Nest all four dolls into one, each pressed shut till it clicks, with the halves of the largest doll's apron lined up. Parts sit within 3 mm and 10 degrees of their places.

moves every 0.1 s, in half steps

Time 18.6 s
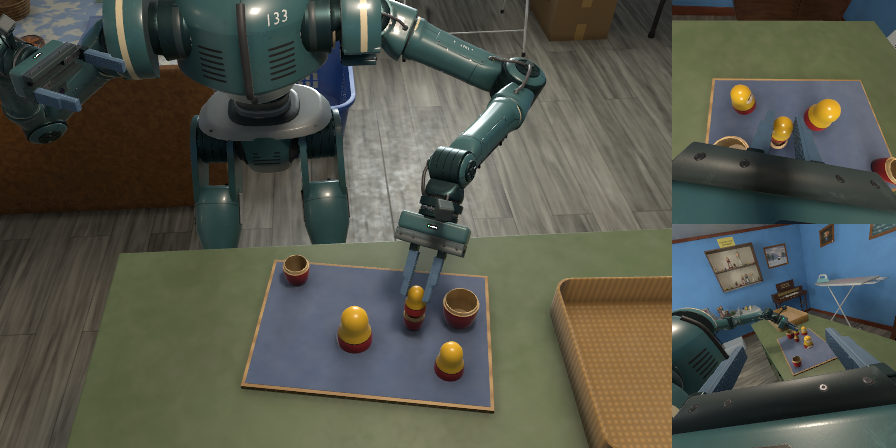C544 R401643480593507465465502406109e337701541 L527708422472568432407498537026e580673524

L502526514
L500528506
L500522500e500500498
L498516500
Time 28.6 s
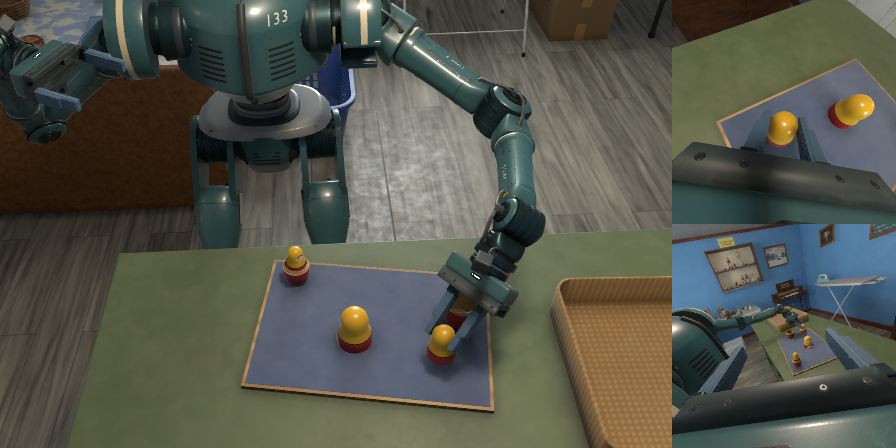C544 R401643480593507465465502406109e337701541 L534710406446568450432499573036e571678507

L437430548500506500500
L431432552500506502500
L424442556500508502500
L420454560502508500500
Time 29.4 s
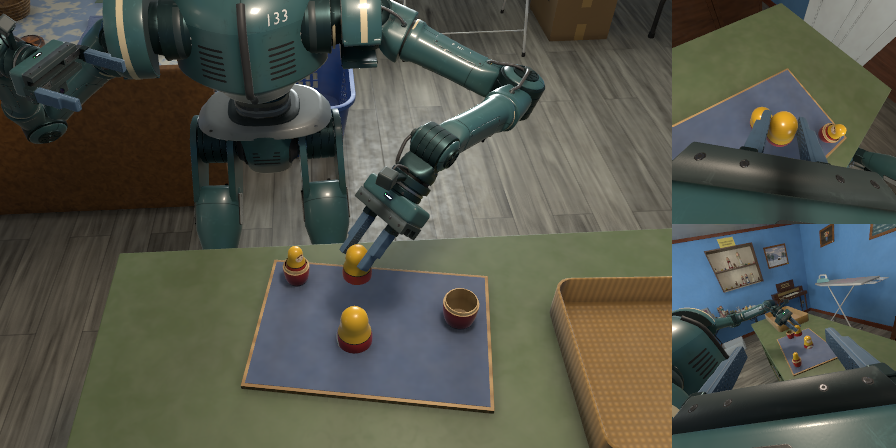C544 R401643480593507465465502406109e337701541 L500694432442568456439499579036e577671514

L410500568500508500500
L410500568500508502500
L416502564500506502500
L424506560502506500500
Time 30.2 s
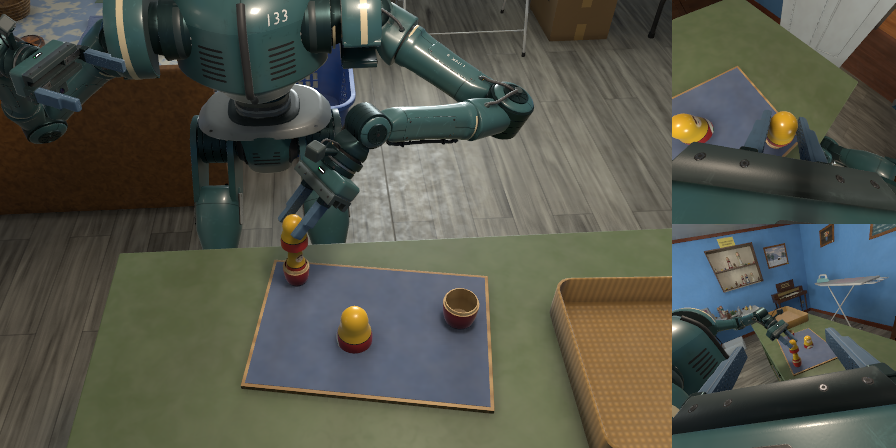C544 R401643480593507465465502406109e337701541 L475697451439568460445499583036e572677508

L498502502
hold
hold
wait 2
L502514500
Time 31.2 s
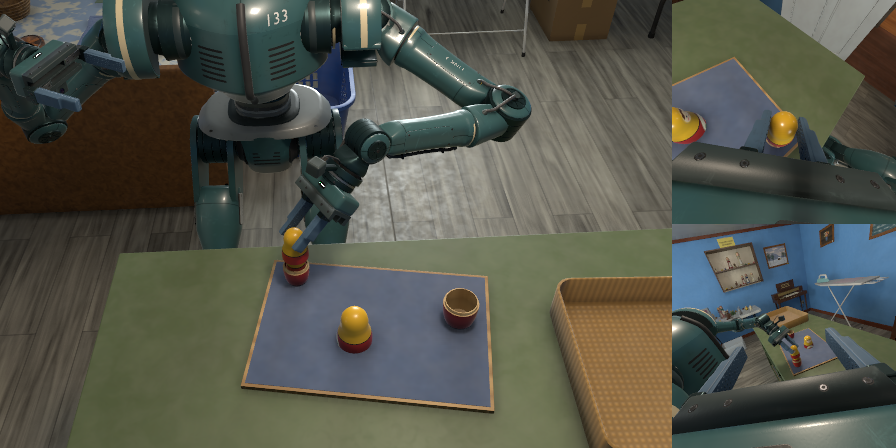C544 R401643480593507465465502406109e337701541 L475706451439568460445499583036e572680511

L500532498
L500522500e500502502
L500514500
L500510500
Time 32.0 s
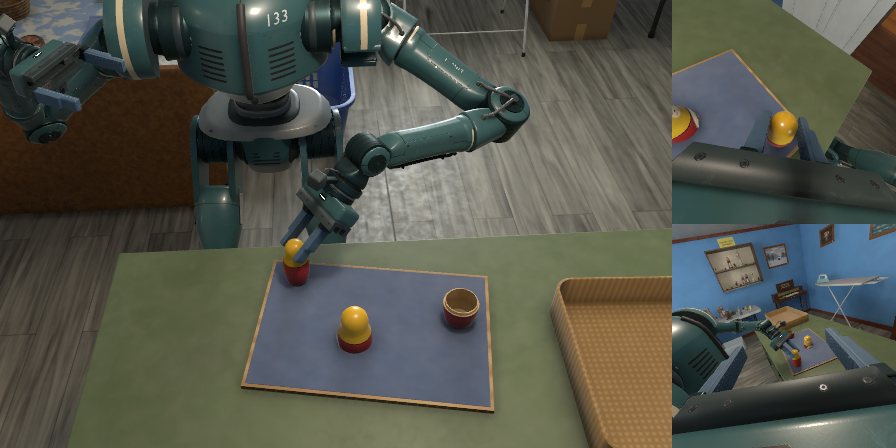C544 R401643480593507465465502406109e337701541 L475712451438568460445499583036e572682512

hold
hold
L504490498502498498500
L512470496500494500500
L532450487498484500500
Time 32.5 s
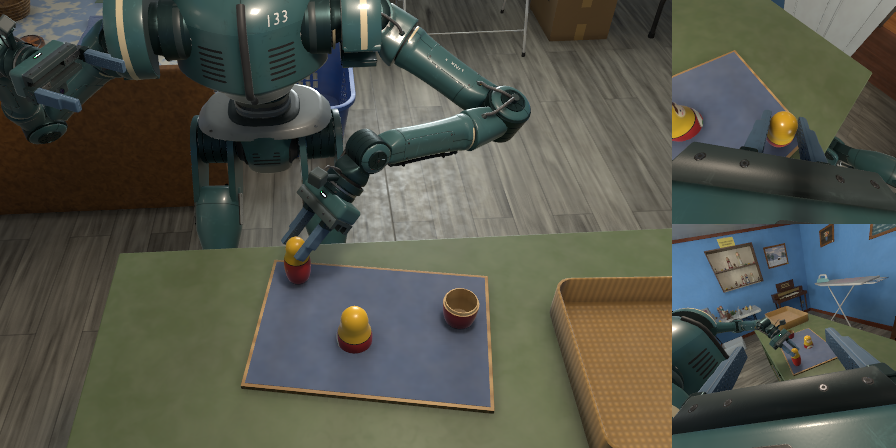C544 R401643480593507465465502406109e337701541 L476709450439568459443499582036e572681512

L557446480500474500500
L575446472500468500500
L581452470500464500500
L581462470500464500500
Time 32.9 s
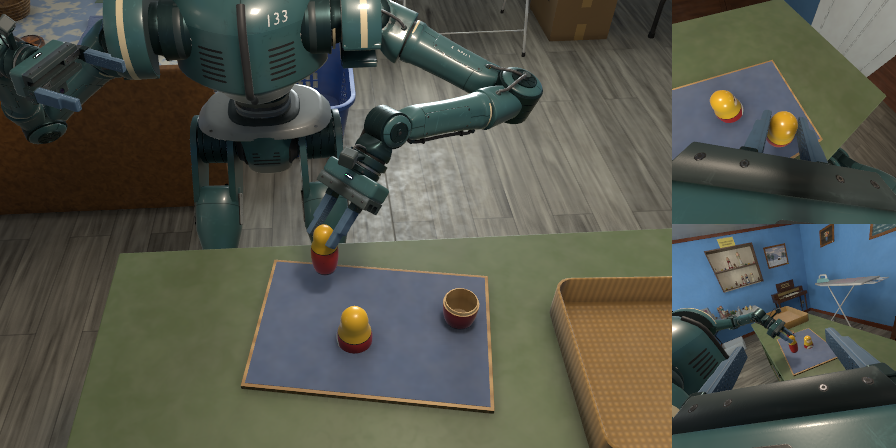C544 R401643480593507465465502406109e337701541 L491697445450568446426499567036e578674518

L581472472500464500500
L583482470500462500500
L583488470500462500500e515472526
L585494472500462500500
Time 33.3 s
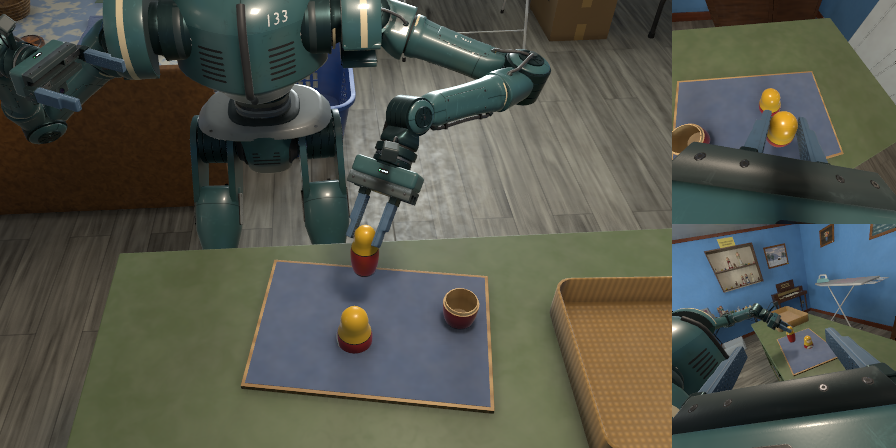C544 R401643480593507465465502406109e337701541 L509693439467568434410499544035e582668524

L583498474500464500500
L585500474500462498500
L585500472500462498500
L583500474500464500500
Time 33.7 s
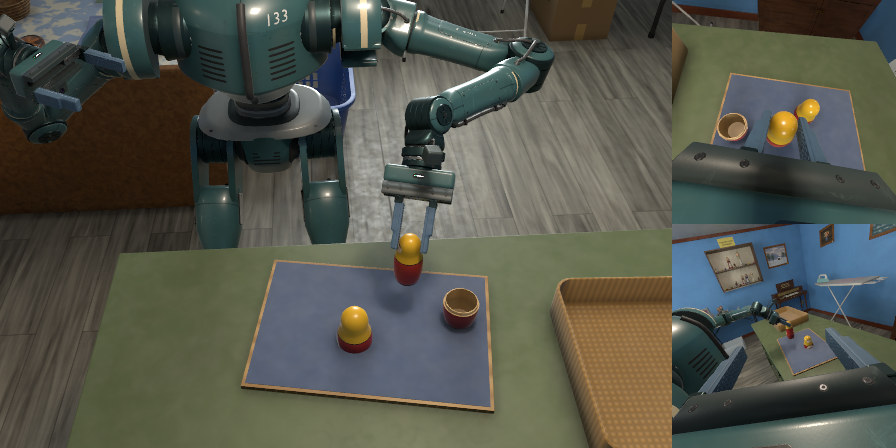C544 R401643480593507465465502406109e337701541 L527692433487568428402499517035e584665528

L585502476500464500500
L581502476500464500500
L571506480500468500500
L550512485500476498500
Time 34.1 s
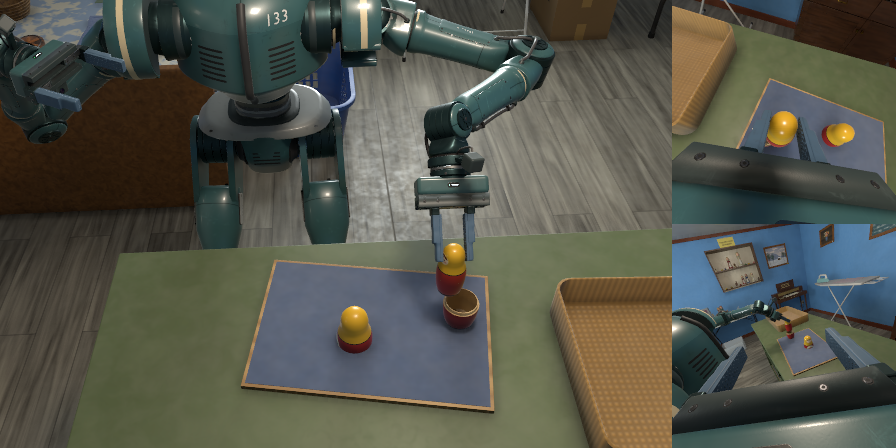C544 R401643480593507465465502406109e337701541 L544693428505568427400498492035e584665529

L530514493500486498500
L514510496500494500500
L506506498
hold
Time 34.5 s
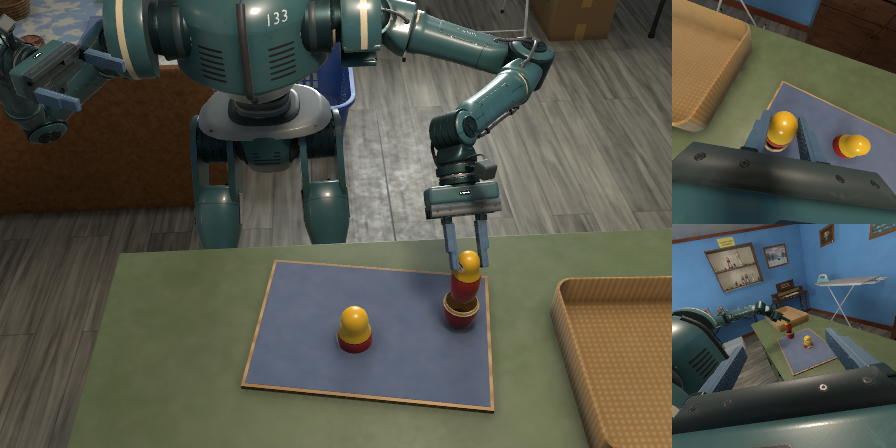C544 R401643480593507465465502406109e337701541 L548695427510568428401499485035e584665529

hold
hold
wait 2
L498514500498500500500
L498530500
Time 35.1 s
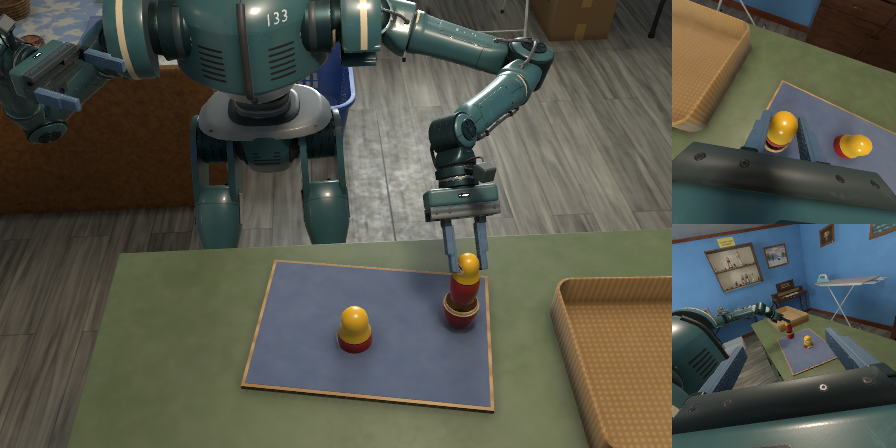C544 R401643480593507465465502406109e337701541 L548696427510568427401499485035e584666529

L498542500
L500544500
L500542502
L500534500
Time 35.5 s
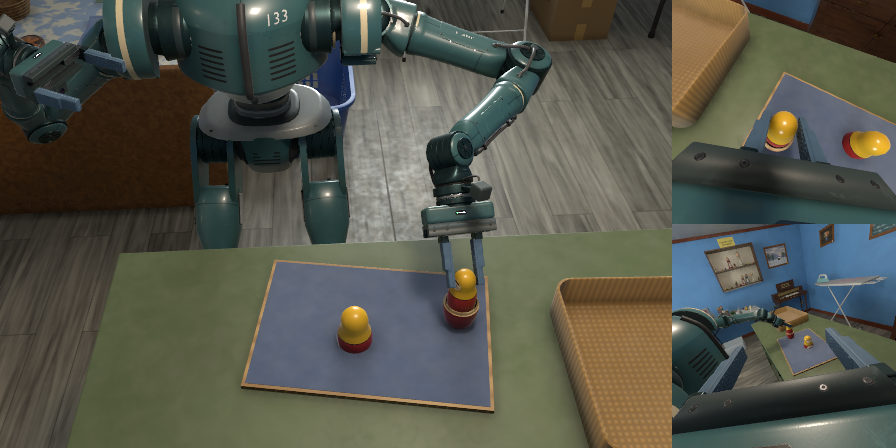C544 R401643480593507465465502406109e337701541 L548707427511568427401499485035e583668530

L500524500
L500516500
L500510500
L500506500
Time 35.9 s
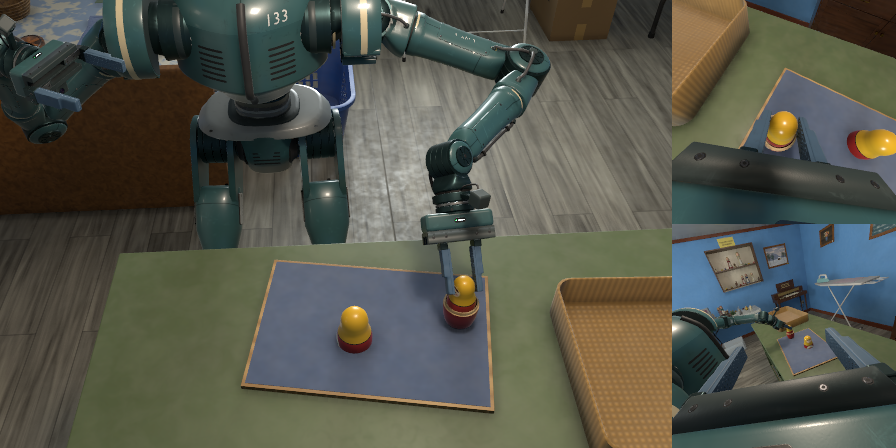C544 R401643480593507465465502406109e337701541 L548710426511568427401499485035e583670530

hold
hold
hold
L500500500500500500515
hold
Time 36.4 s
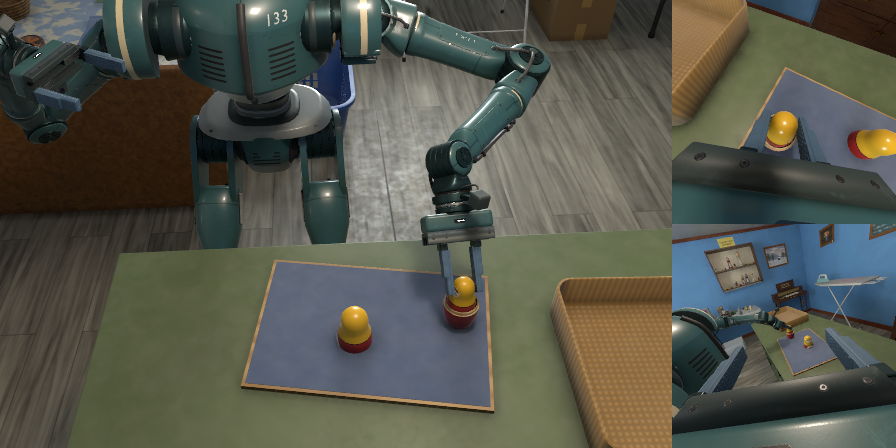C544 R401643480593507465465502406109e337701541 L548710426511568427401499485040e583670530

hold
hold
hold
hold
L498482514500500500515
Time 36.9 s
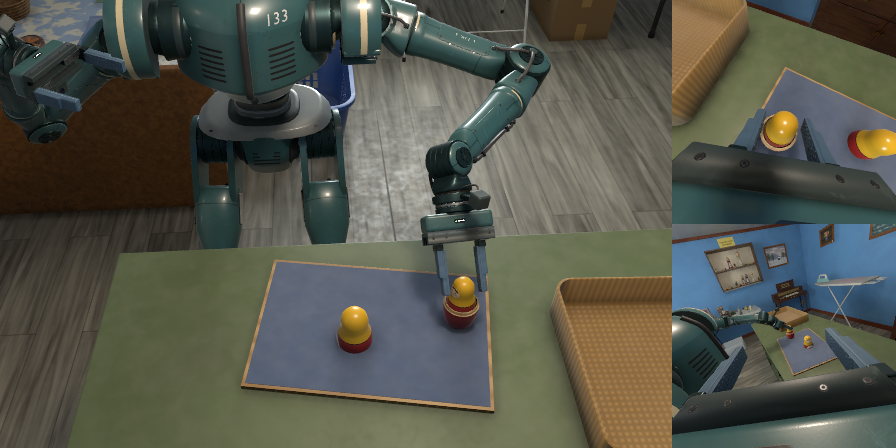C544 R401643480593507465465502406109e337701541 L548710426511568427401499485050e583670530

L491462526500498500500
L477454519500486500500e498494486
L462460507500474500500e483522452
L450472495500466500500
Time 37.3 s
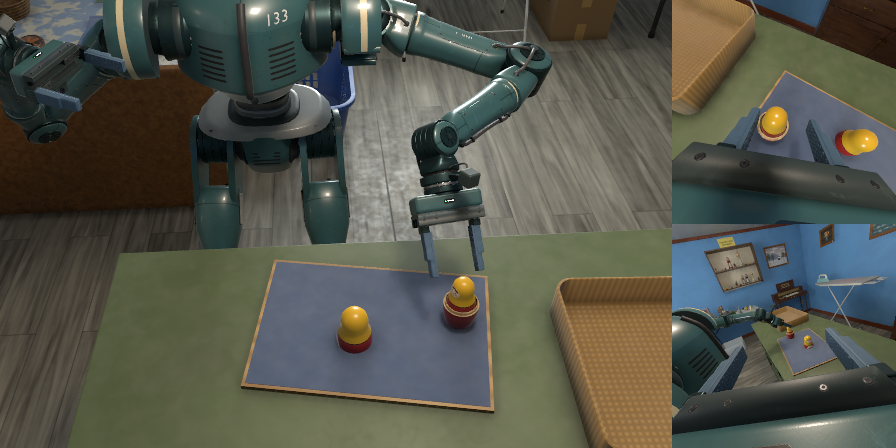C544 R401643480593507465465502406109e337701541 L543702430518568428403499475065e582669527

L448484487500462500500
L448490483500462500500
L448494485500462500500e437530404
L448496485500464500500e439504408
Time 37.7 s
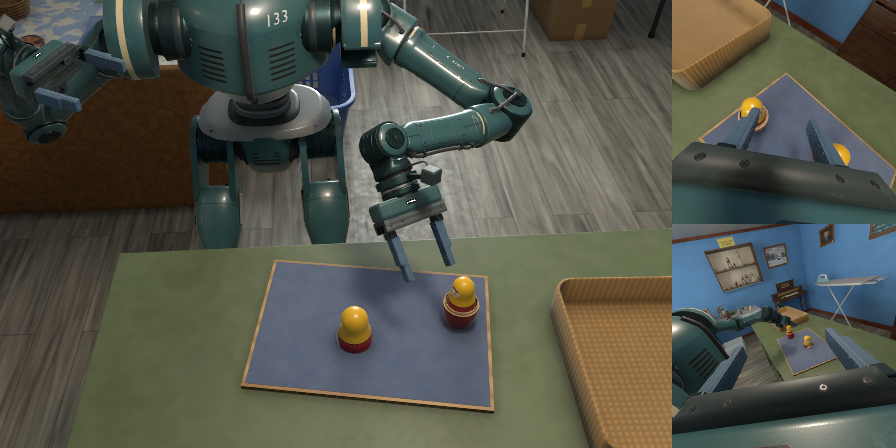C544 R401643480593507465465502406109e336701541 L532699428536568436414499449065e570679507

L448496485500464500500e434490410
L446500484502462500500e434482416
L446504486500462500500e430476422
L446510486500464500500e434456428
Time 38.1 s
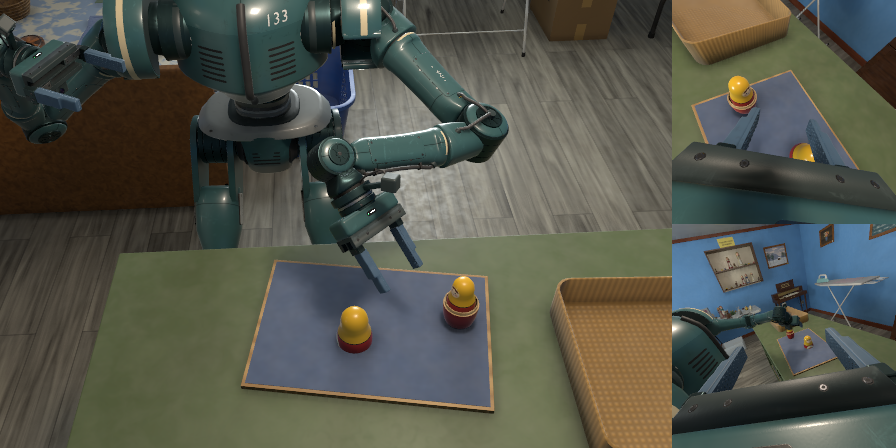C544 R401643480593507465465502406109e337701541 L520699424553568449432499427065e555676488

L446518486502466502500e436430430
L446522486500464502500e430426436
L448524487500462500500e421446448
L450526489500464500500e415468458
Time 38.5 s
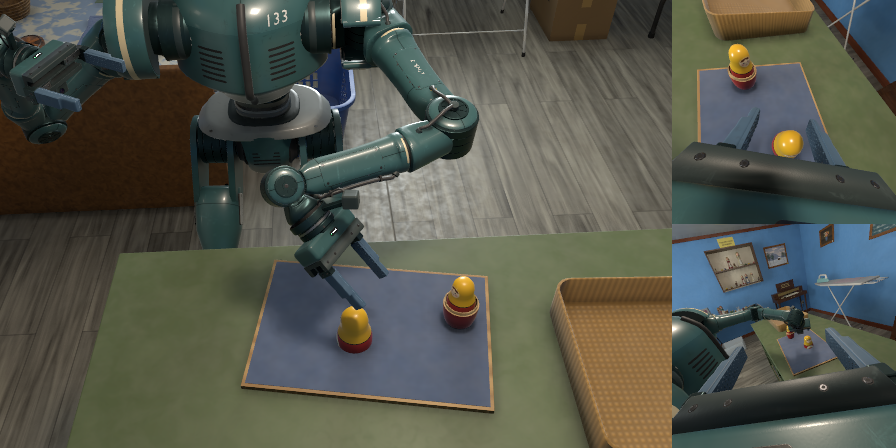C544 R401643480593507465465502406109e337701541 L508704422565568466454499411065e539662475

L454528489500470502500e423486470
L464524493500478502500e442496482
L476516495500486502500e460498489
L488508498500492502500e482494495
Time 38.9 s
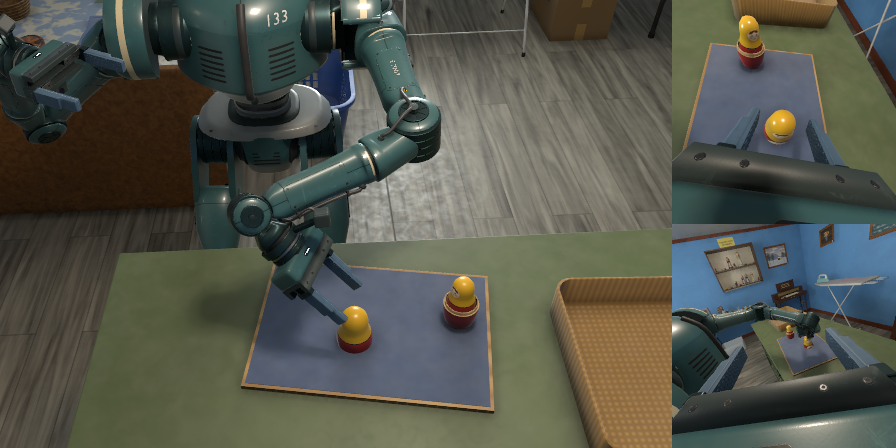C544 R401643480593507465465502406109e336701541 L500708420569569478471499404065e526660470

Le494494498
hold
hold
hold
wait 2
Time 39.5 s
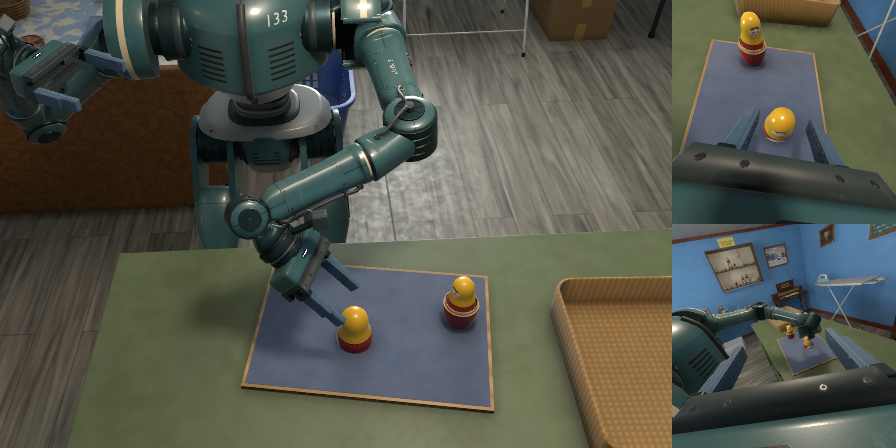C544 R401643480593507465465502406109e337701541 L500709420569569479472499404065e525660470

L506520498e498494498
L512538496e498494498
L514536494e498492498
L512528494e496492498
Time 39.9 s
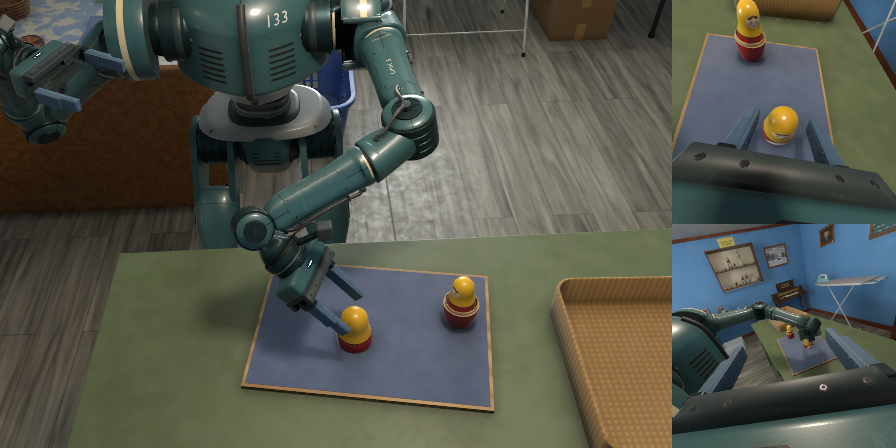C544 R401643480593507465465502406109e336701540 L502715419569569479472499404065e525658470

L512524496e500500500
L510520498e502506500
L508512498
hold
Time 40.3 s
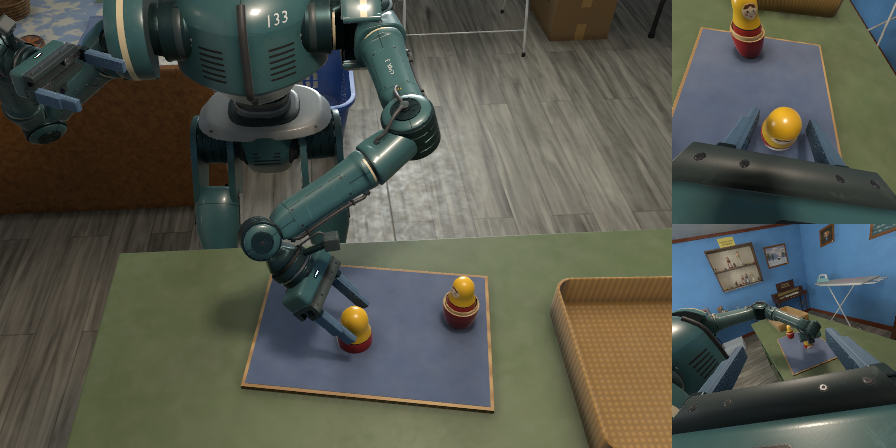C544 R401643480593507465465502406109e336701540 L504719418569569479472499404065e525659470

hold
L500500500500500498460
L500502500500500498460
L500502500500500500460
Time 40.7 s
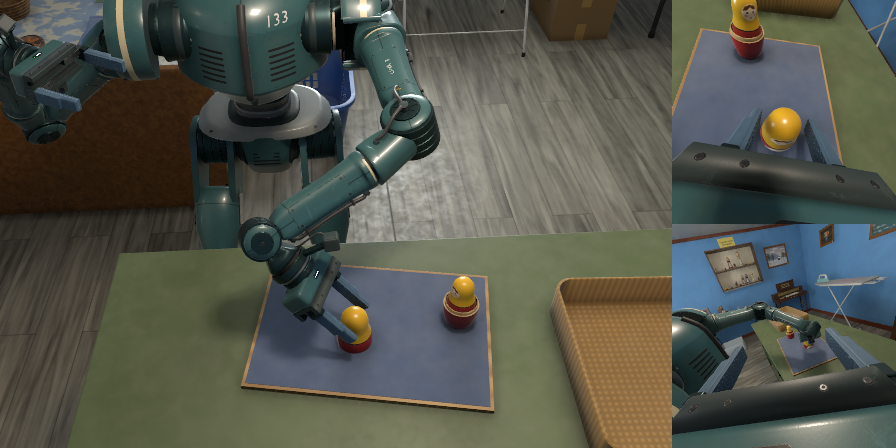C544 R401643480593507465465502406109e336701540 L504719418570568479472499404056e525659470

L500500500500500500460
L500498500500500500460
L500500500500500500490
L500500500500500500490
L500500500500500500490
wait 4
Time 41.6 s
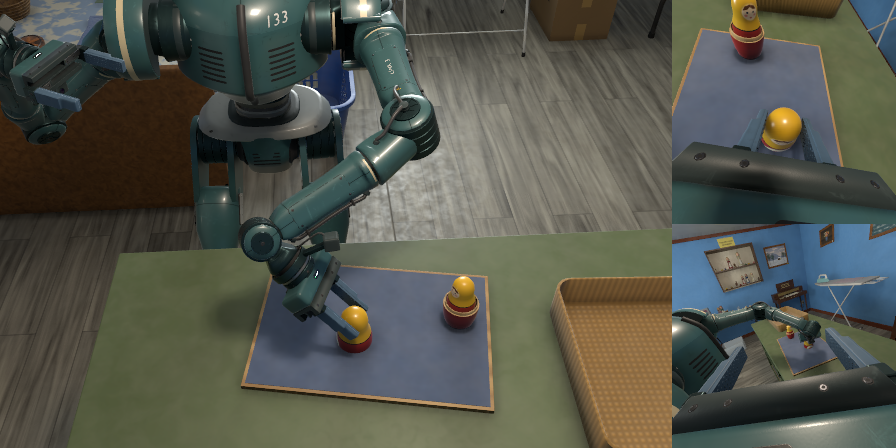C544 R401643480593507465465502406109e336701540 L504719418570569479472499404045e525659470

L502478500500504500500
L506458500500510500500e522462503
L516446500500522500500e536442505
L522446499502532500500e550440513
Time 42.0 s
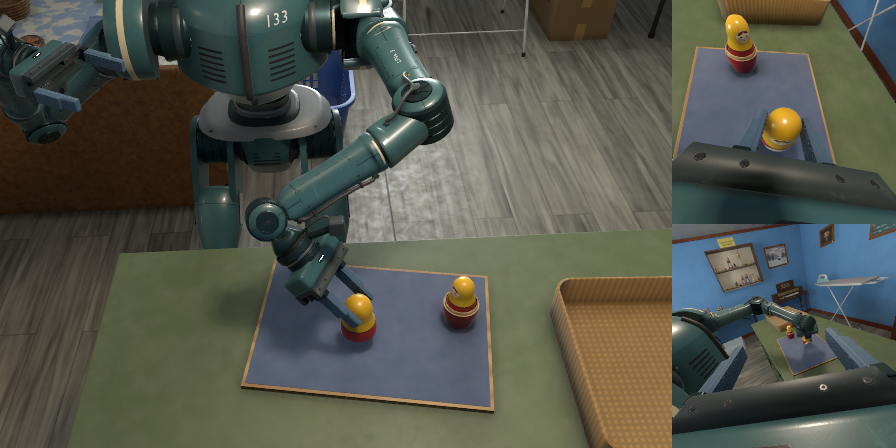C544 R401643480593507465465502406109e336701540 L506710418567568471461499408045e530652471

L524444501502536500500
L524444501500536500500
L524444499500538500500
L526446499500538500500
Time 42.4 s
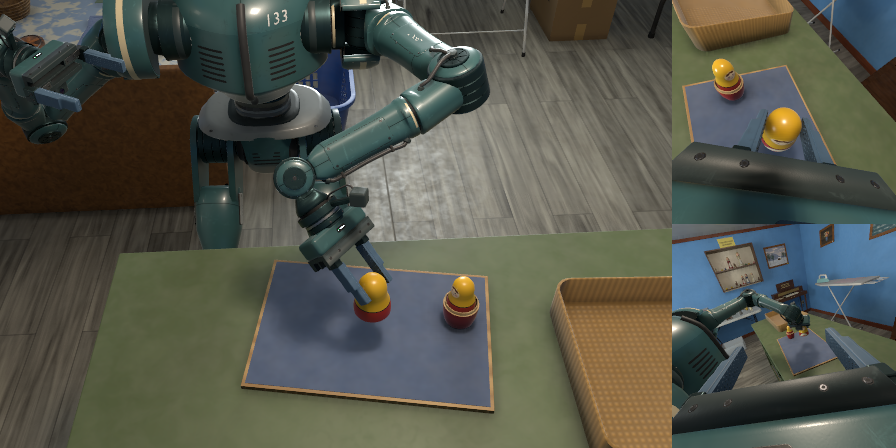C544 R401643480593507465465502406109e337701541 L512698418556569453436499423045e543641476

L524450501500538500500
L522456503500538500500
L522464501500538500500
L522472501500538498500e559498550
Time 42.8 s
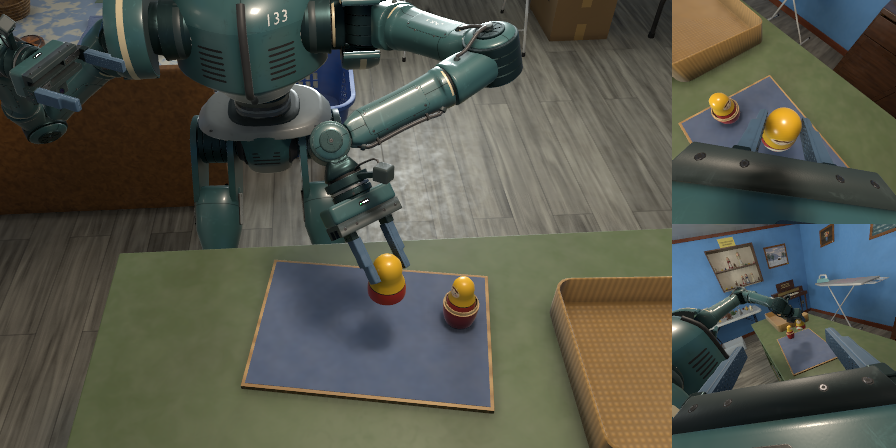C544 R401643480593507465465502406109e337701541 L517688418540568439417499444045e557636486

L522476503500538498500
L522480503500536500500
L522484503500538502500
L522490503500538500500
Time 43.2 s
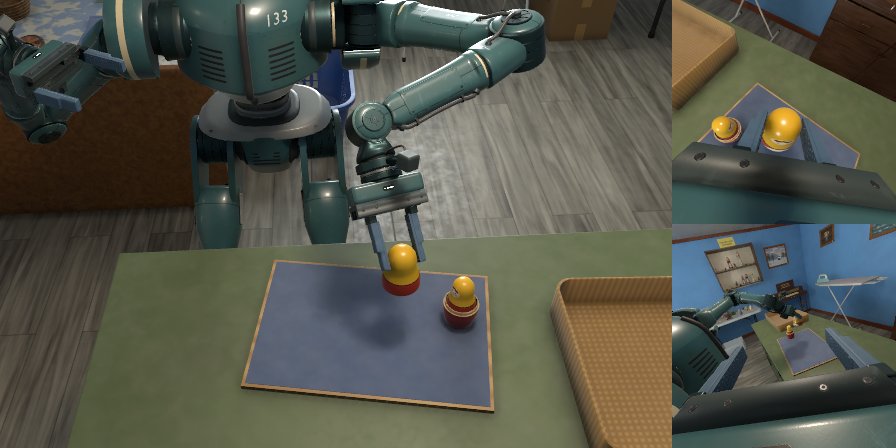C544 R401643480593507465465502406109e337701541 L521685419524568431406499467045e570637498

L522494505500538500500
L520498507502538500500
L522498505500538500500
L522500505500538500500
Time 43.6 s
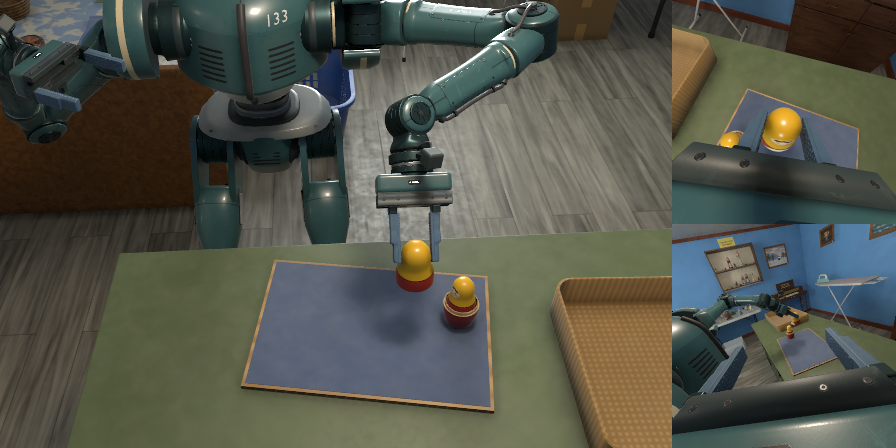C544 R401643480593507465465502406109e337701541 L526684420501568427400499499045e578640511

L522502507500538500500
L520502507500538500500
L520504507500538500500
L522506507500538500500
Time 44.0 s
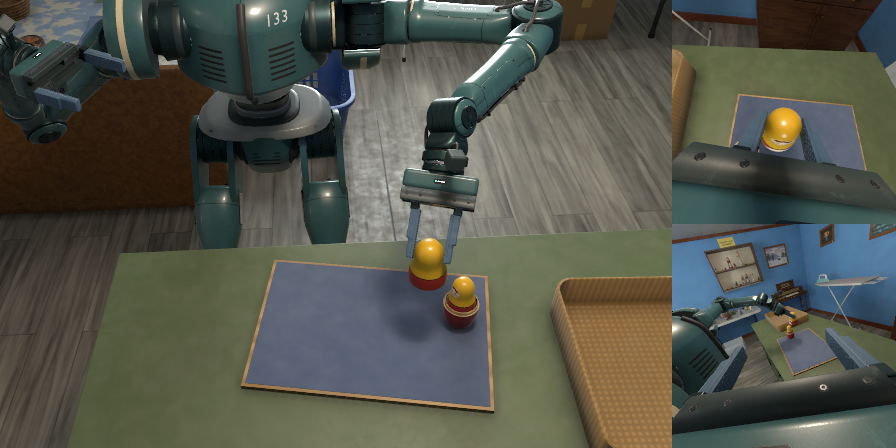C544 R401643480593507465465502406109e337701541 L531684421480568429404499527045e583643521

L524506509500538500500
L522506509500538500500
L522506509500538500500
L522508511500540498500
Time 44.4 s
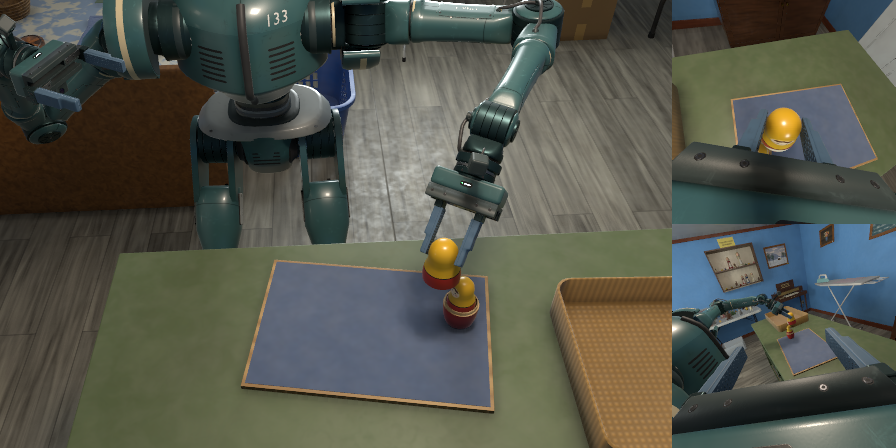C544 R401643480593507465465502406109e337701541 L535685423463567436413499550045e585645527

L522510511500540498500
L522510511500538500500
L524512511502538500500
L522512513500540500500
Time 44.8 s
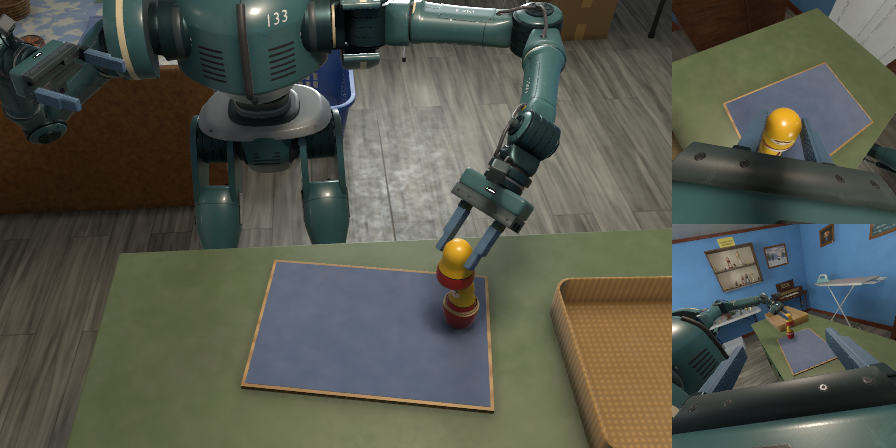C544 R401643480593507465465502406109e337701541 L540688425446568450431499573045e585647526

L520510511500538500500e493498476
L522510511500534500500
L516506506500524500500
L510506506500516500500
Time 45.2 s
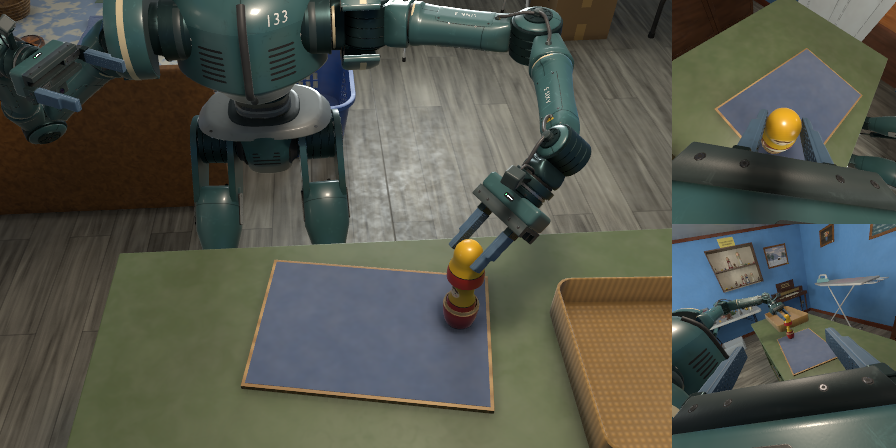C544 R401643480593507465465502406109e336701541 L545690427435567465452499588045e583647522

hold
L502500500500504500500
hold
hold
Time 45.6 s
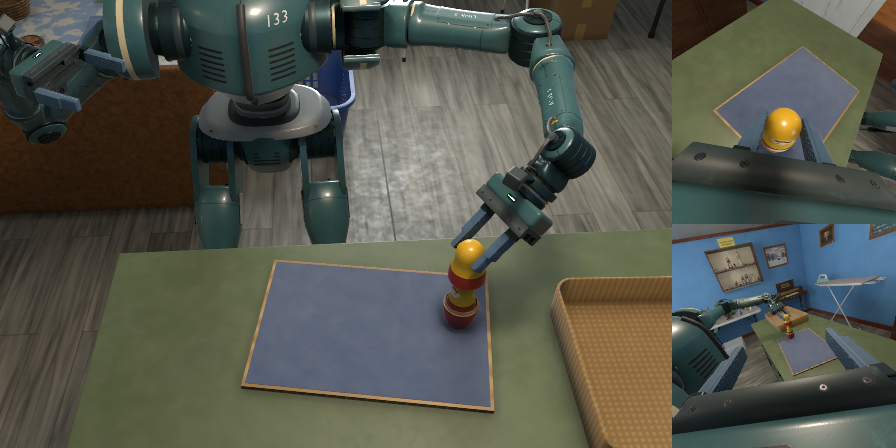C544 R401643480593507465465502406109e336701541 L545690427434567467455499589045e583647520

hold
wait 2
L500518502
L500538502
L500550502
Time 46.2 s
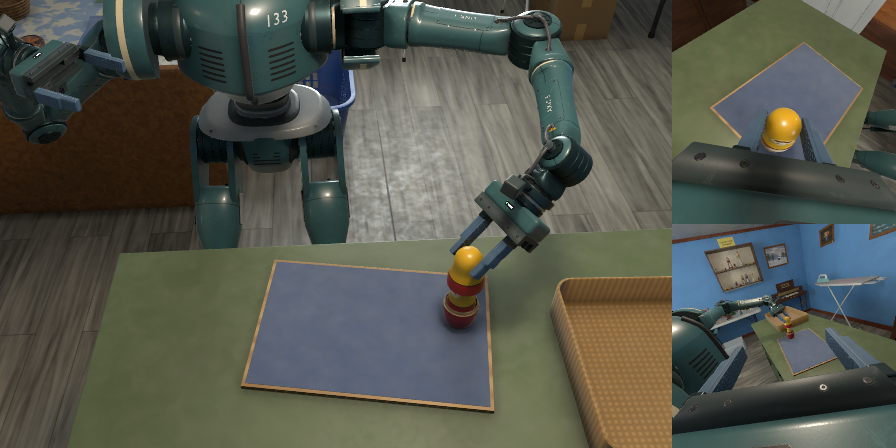C544 R401643480593507465465502406109e336701541 L545695428434567467455499589045e583648520

L500552500
L500548500
L500540500
L500528500500500498500
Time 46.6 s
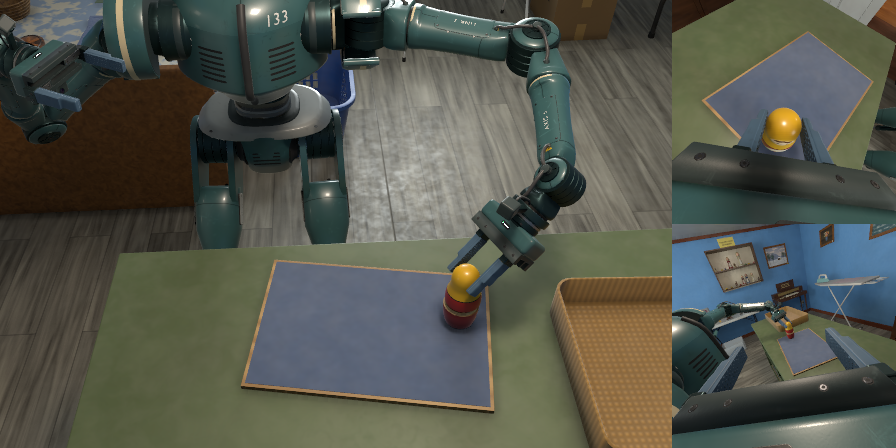C544 R401643480593507465465502406109e336701541 L545705427434567467455499589045e583651519

L500516500
L500512500
L502514500
L500512500
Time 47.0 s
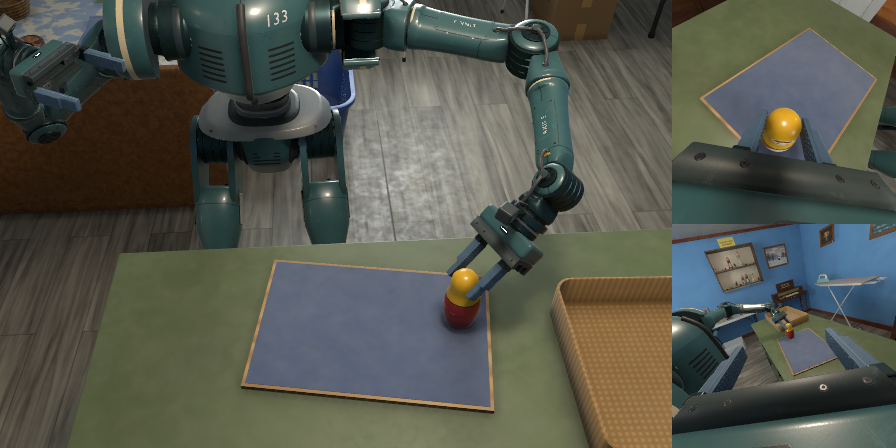C544 R401643481593507465465502406109e336701541 L545707427434567467454500589045e582652519

L500514500
L502514500
L502516500
hold
hold
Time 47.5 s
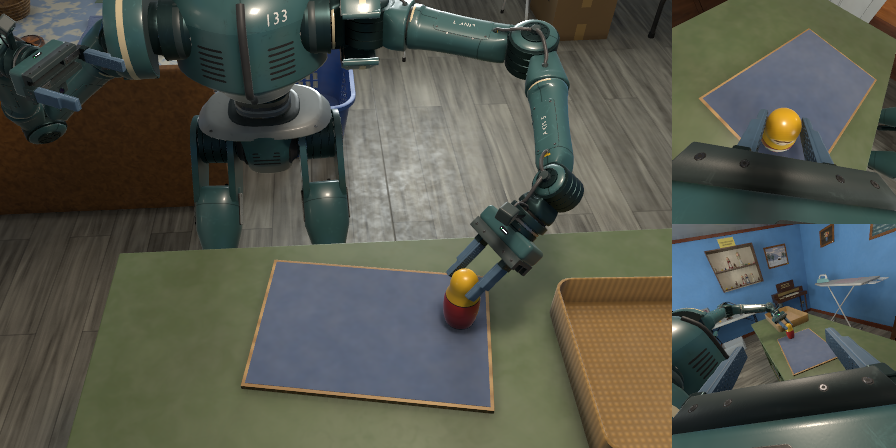C544 R401643481593507465465502406109e337701541 L545707427434567466454499589045e582652518

L502506500
L502496500500500498500
L502488502
L500480502
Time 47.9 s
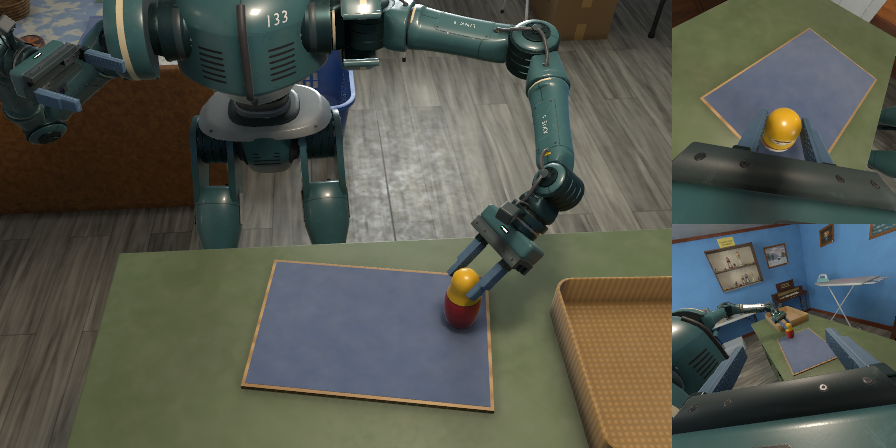C544 R401643480593507465465502406109e336701540 L545706427434567467454500589045e582652519

hold
hold
hold
L500506500
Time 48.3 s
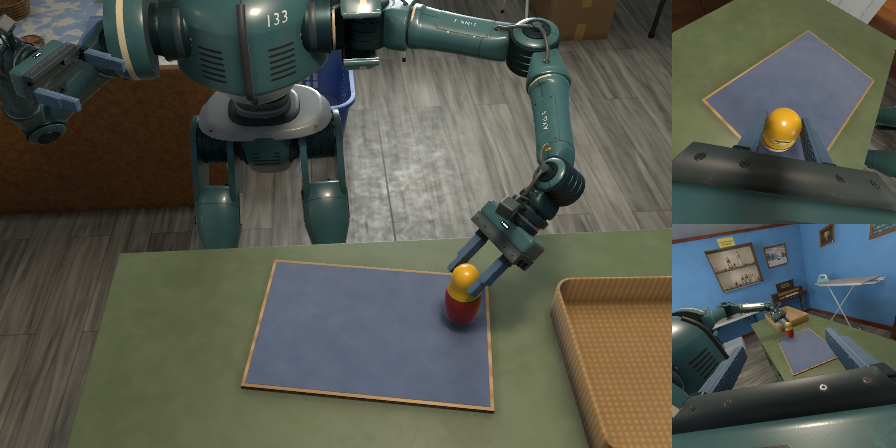C544 R401643480593507465465502406109e336701540 L545704428434567467454500589045e583652519

L500514500
L500516500
L500512500
hold
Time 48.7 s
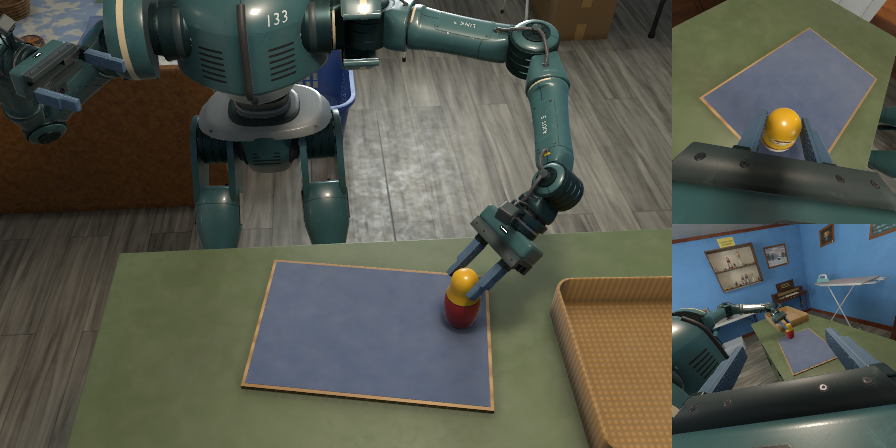C544 R401643480593507465465502406109e336701540 L545707428434567466454500589045e582652519

hold
L500504500500500500500
hold
L500504500500500500515
hold
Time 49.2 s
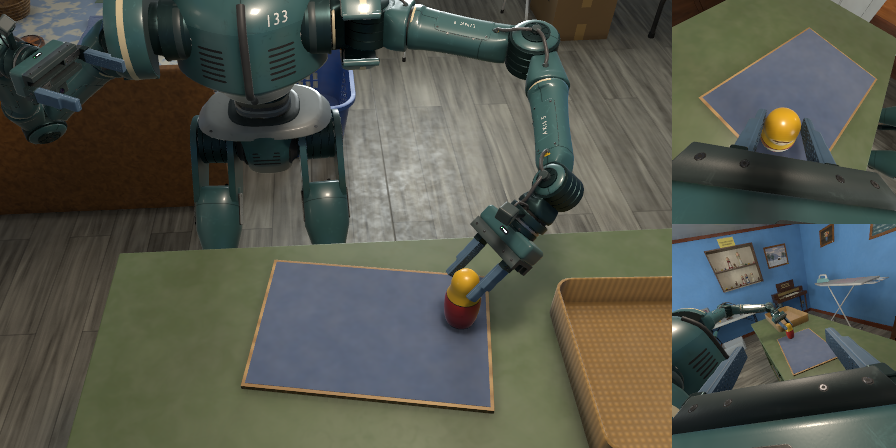C544 R401643480593507465465502406109e336701541 L545707428434567467454499589054e582652519

hold
hold
L502496502
L510482506
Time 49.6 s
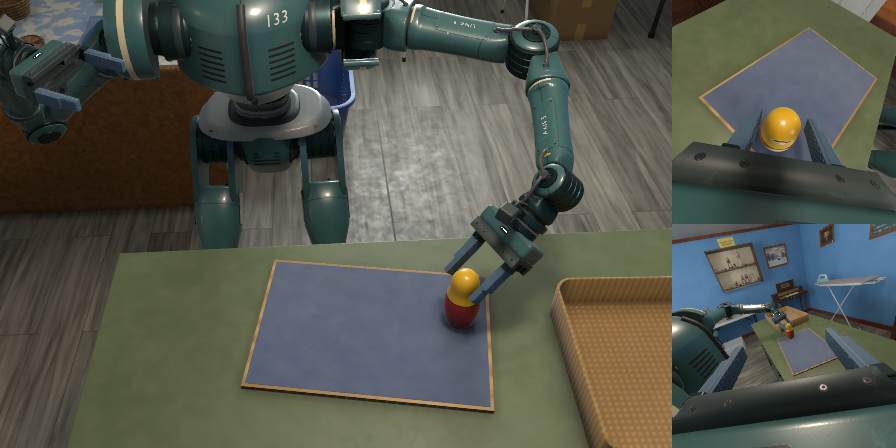C544 R401643480593507465465502406109e336701541 L546707428434567467454499589060e582652519

L522466511500500500512
L530454515e507482520
L534448517500500500524
L537438519
